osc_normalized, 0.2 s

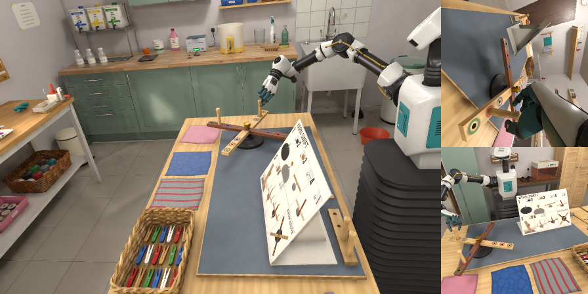R 599 -423 161, 61 3 -79, -4 100 1, 20, tips 16 23 124, 15 71 126, 6 43 74, -10 41 65, -21 39 59. Base. Camera 564 1014 770, 17 -84 -51, -99 -13 -10

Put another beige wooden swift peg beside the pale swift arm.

[-0.124, 0.019, 0.136, -0.018, 0.009, 0.014, 0.59, 0.000, 0.000, 0.000, 0.000, 0.000, 0.000, 0.000, 0.000, 0.000, 0.000, 0.000, 0.000, 0.000, 0.000, 0.000, 0.000, 0.000, 0.000]
